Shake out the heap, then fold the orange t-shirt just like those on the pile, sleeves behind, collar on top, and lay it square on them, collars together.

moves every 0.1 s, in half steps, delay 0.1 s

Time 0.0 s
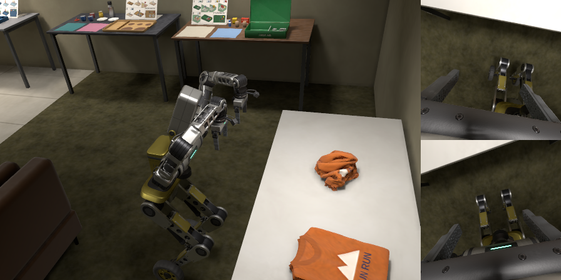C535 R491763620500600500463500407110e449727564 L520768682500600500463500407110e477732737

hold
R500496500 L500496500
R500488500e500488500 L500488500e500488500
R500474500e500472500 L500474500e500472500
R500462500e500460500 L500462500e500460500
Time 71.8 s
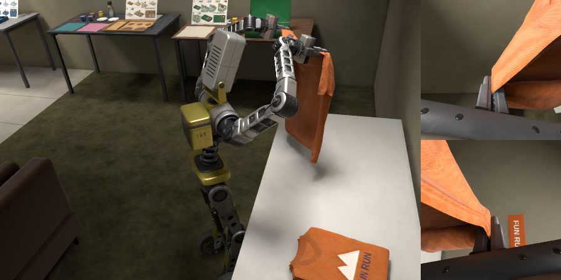C535 R611661630590532528531405509002e554676550 L585660710591531528470595491003e493679741

hold
hold
hold
hold
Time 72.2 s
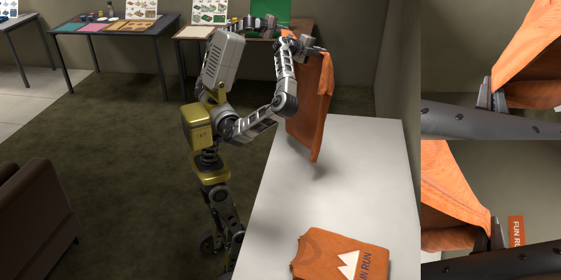C535 R610661630590532528530405510002e555676550 L584660711591531528470595491003e492679741

hold
hold
hold
hold
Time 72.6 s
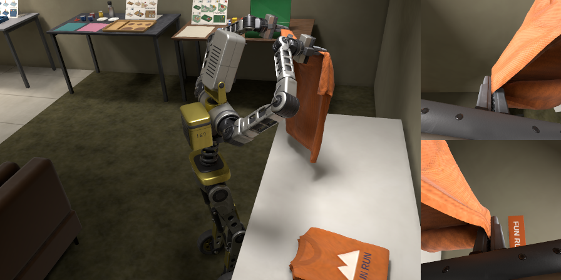C535 R610660630590532528530405510002e555676550 L584660711591531528470595491003e492679741

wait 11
B493500500
B481500500
B474500500
B479500500
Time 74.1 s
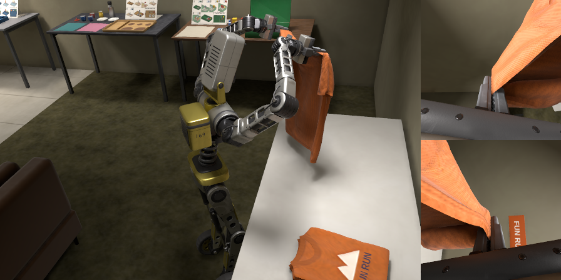C535 R607661629590532528531405510002e549676548 L581661709591532528470595491003e486679739

B491500501
B499500507
B502500517
B501500528
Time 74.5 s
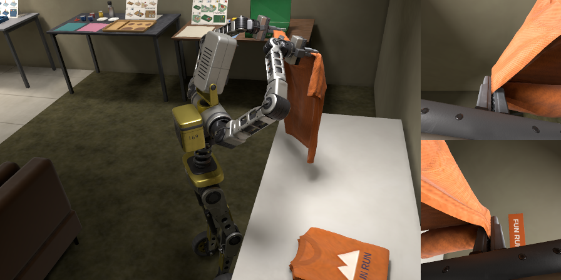C535 R603661629590532530531405510002e548676549 L575661709590532530470595490003e481679739

R492496501 B500500537
L496498502 B500500545
B500500553
R501500502 B500500561
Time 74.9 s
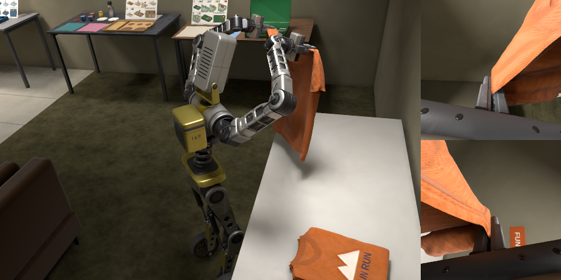C535 R601660645586532540529405513002e558676561 L564660721586531540472595487003e466679739

L496500502 B500500568
B500500573
R501500502 B500500576
B500500579
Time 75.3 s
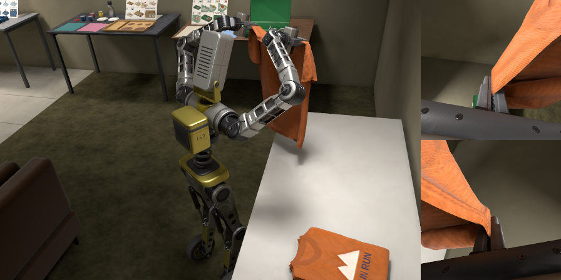C535 R594660672576532557526405519002e570676581 L542660739576531557475595481003e442680736

B500500580
L498500501500498500500 B500500580
B500500579
B500500578
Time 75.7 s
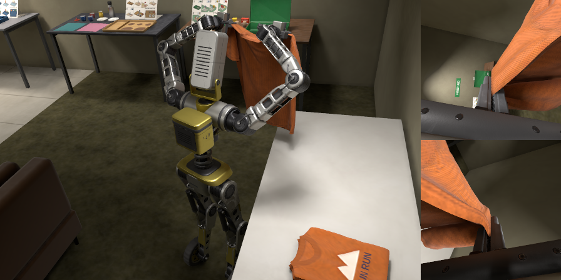C535 R579661701560532574520405525002e577676607 L513660753559531574480595476003e416680726

L501498497 B500500574
B500500569
B500500562
B500500556
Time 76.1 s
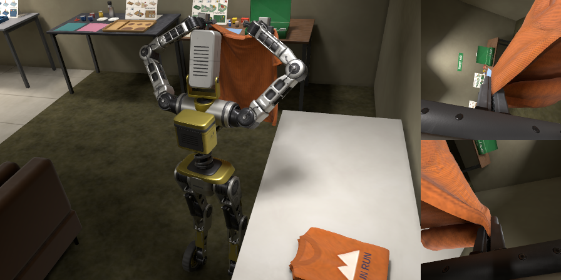C535 R560661723542532585514405529002e579676630 L484660759542531585486595472003e397679712

B500500548
B500500539
R501500497 L503500501 B500500530
B500500520
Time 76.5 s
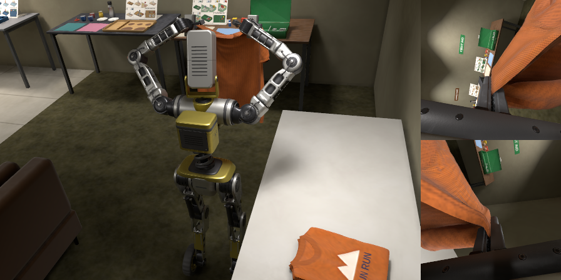C535 R546661734530532590510405530002e578676643 L466660760530531590490595471003e387679703

B500500510
R504498498 L502500499 B497500503
B488500500
L501498497500502500500 B475500500
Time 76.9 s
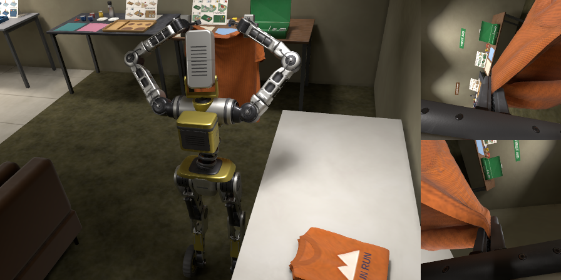C535 R544661736528532591509405531002e577676643 L462661760527531591491595470003e385679699

B463500501
L496496491 B453500501
B446500501
B440500501
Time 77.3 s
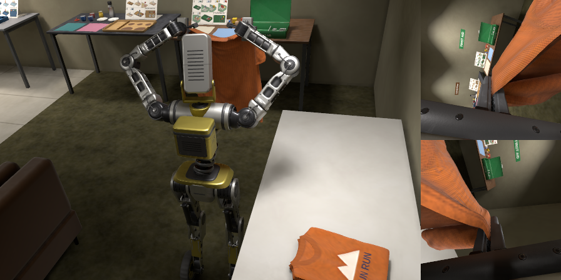C535 R539660719527532591509405531002e572676625 L457660743528531591490595470003e379679681

B436500502
B435500502
B436500501
B440500501
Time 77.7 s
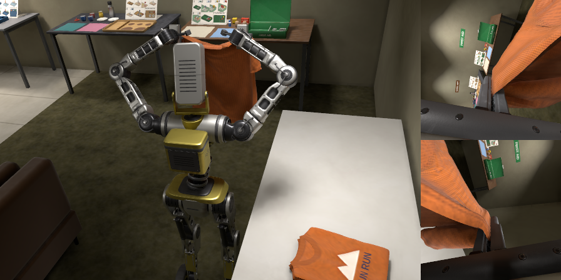C535 R530660692527532591509405530002e564676599 L448660716527531591491595470003e371679654

B446500501
B454500501
B463500501
B474500501
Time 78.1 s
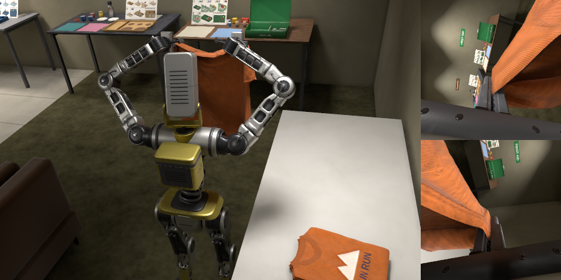C535 R523660671527532591509405530002e558676579 L442660694527531591491595470003e365679634

B487500500
hold
hold
hold
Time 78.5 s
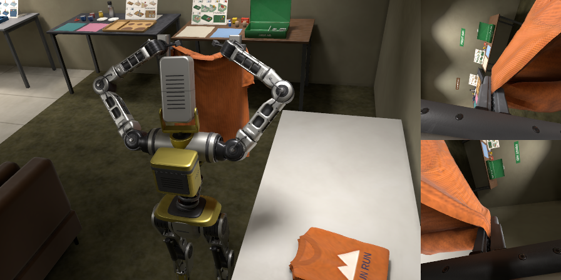C535 R522660666527532591509405531002e557676576 L440660690527531591491595470003e364679630

hold
hold
hold
hold
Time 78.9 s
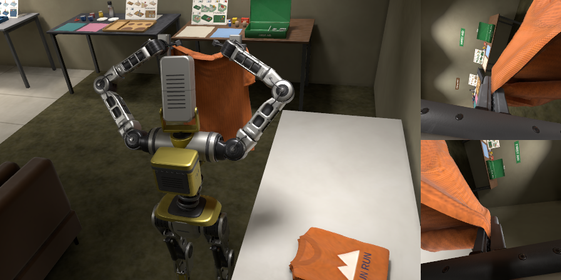C535 R522660666527532591509405531002e557676576 L440660690527531591491595470003e364679631

hold
hold
hold
hold
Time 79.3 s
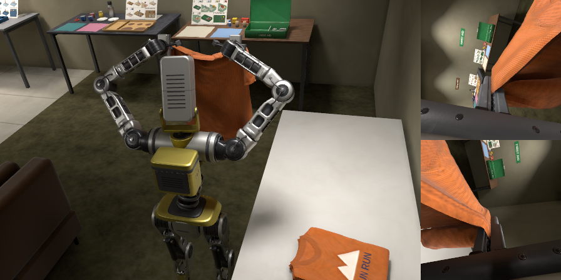C535 R522660666527532591509405531002e557676576 L440660690527531591491595470003e364679630

hold
hold
hold
hold
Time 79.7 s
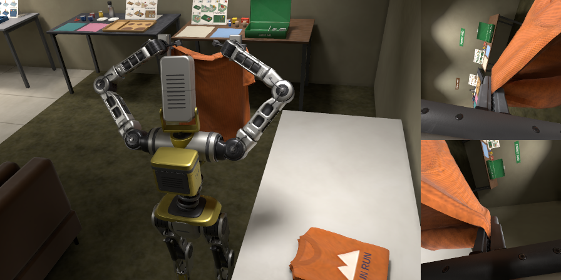C535 R522660666527532591509405531002e557676576 L440660690527531591491595470003e364679630

hold
hold
hold
hold
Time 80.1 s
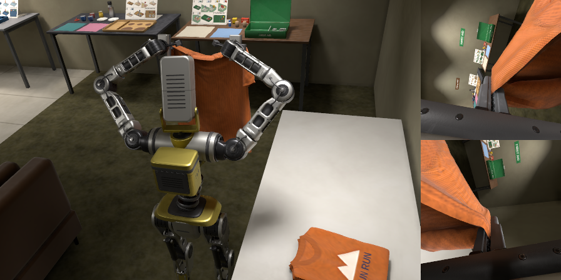C535 R522660666527532591509405531002e557676576 L440660690527531591491595470003e364679630

hold
hold
hold
hold
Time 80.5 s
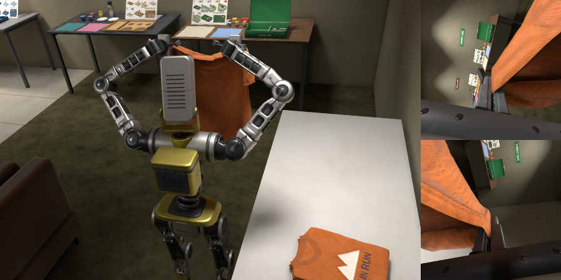C535 R522660666527532591509405531002e557676576 L440660690527531591491595470003e364679630

hold
hold
hold
hold
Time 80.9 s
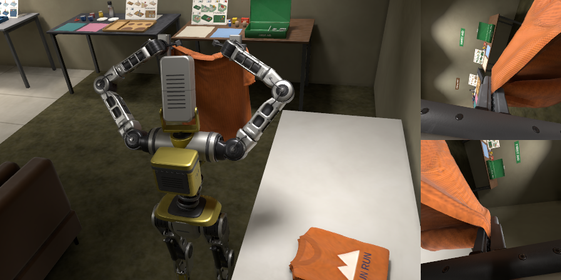C535 R522660666527532591509405531002e557676576 L440660690527531591491595470003e364679630

hold
hold
hold
hold
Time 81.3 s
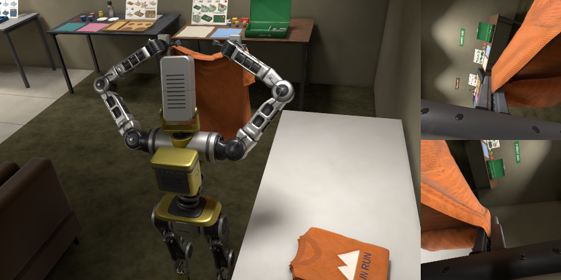C535 R522660666527532591509405531002e557676576 L440660690527531591491595470003e364679630

hold
hold
hold
hold
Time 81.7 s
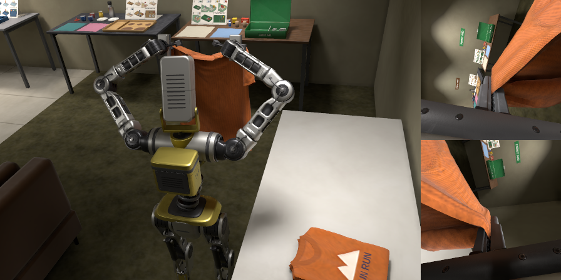C535 R522660666527532591509405531002e557676576 L440660690527531591491595470003e364679630

hold
hold
hold
hold
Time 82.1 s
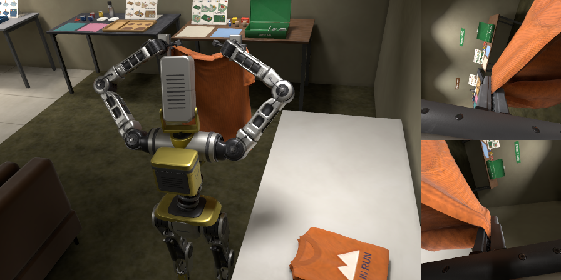C535 R522660666527532591509405531002e557676576 L440660690527531591491595470003e364679630

hold
hold
hold
hold
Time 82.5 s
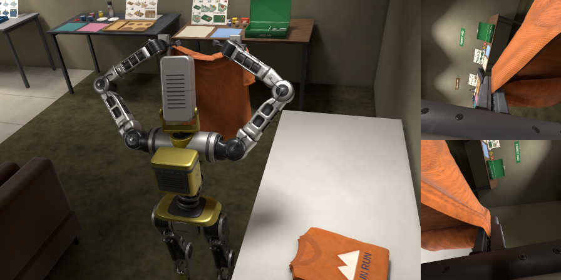C535 R522660666527532591509405531002e557676576 L440660690527531591491595470003e364679630

hold
hold
hold
hold
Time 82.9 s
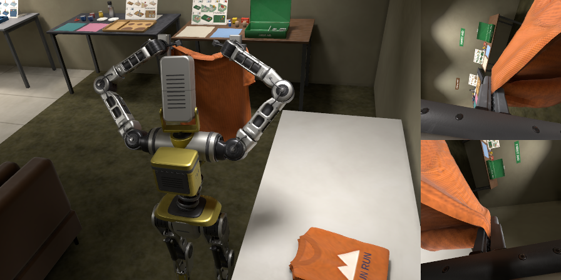C535 R522660666527532591509405531002e557676576 L440660690527531591491595470003e364679630

hold
hold
hold
hold
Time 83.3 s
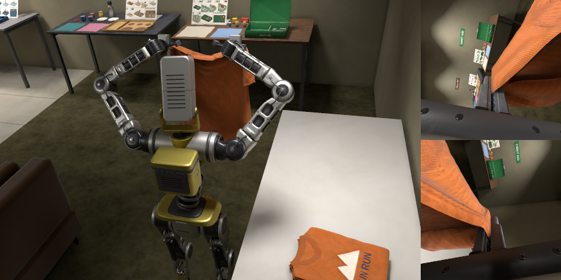C535 R522660666527532591509405531002e557676576 L440660690527531591491595470003e364679630

hold
hold
hold
hold
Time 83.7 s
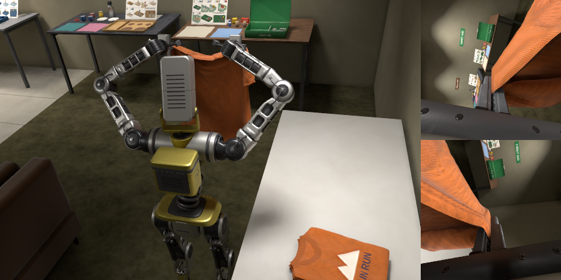C535 R522660666527532591509405531002e557676576 L440660690527531591491595470003e364679630

hold
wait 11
R536502482499502498500 L536504484497508497500
R569506462497506499500 L570506466496516495500
R588506451497506499500 L590506457495518494500
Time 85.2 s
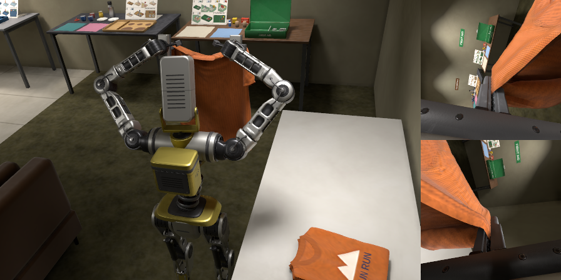C535 R526661664528532590509405531002e561679572 L445661688531532589491595469003e367678632

R586506452497506499500 L590506457495518494500e540482506
R581506457497506499500 L583508460493518494500e540482506
R580508457497506497500 L580506459493520494500e541486508
R581508457497508497500 L584506458495520494500e544488509
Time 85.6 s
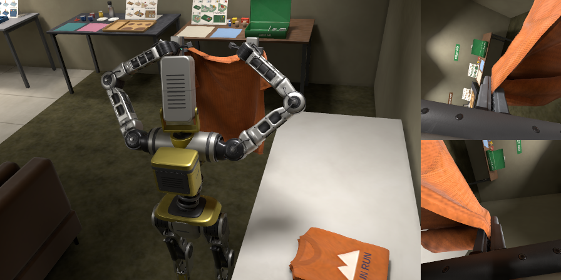C535 R545662654532534589510406532002e569687562 L464662679544535583490594466003e376675633

R583508456497508499500 L585508459495518494500e547490507
R582506454497506499500 L585508459493518494500e549490506
R581506455497506499500 L584506458493520494500e549492506
R581506457497508499500 L584506458495518494500
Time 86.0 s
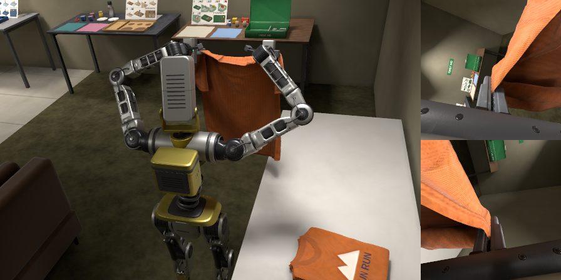C535 R563664644537535586510406534002e574695554 L483664670557536574489592464003e387672635

R581506457498508496500 L582506458495518494500
R583506456498506496500 L582506458495520494500
R582508454497506499500 L581508457495520494500
R575512453496506500500 L578512454492516493500e549498497
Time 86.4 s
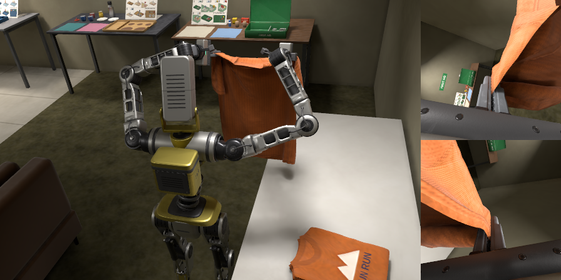C535 R581665635541536584511407534002e577703547 L501666660568536564487591462003e399672636

R571518448495506498500 L572516450492516493500e548496494
R567518445497506497500 L568518447493516494500
R568518447497506499500 L567520445493516494500
R569520449496506500500 L568520447490514493500
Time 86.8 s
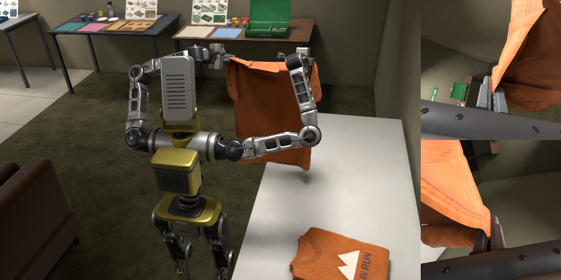C535 R596669623545537581511408536002e578711541 L517669649577536553487590458003e409672635

R568520447495506498500 L568520447490514493500
R567520445495506498500 L570518446492516493500e550506490
R568520447496506500500 L569520444492516493500
R568518447496506500500 L567520445493516494500
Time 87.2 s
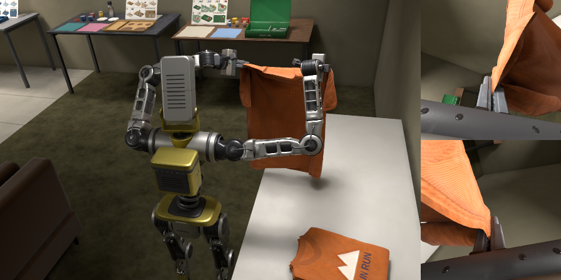C535 R611673612549540578512409539002e578716537 L532674638584535542486588454003e421674633

R568518447495506498500 L568518447493516494500
R568520447495506498500 L568518447492514493500
R568520447495506498500 L568520447492514493500
R568518447495506498500 L567518445492516493500e553518481
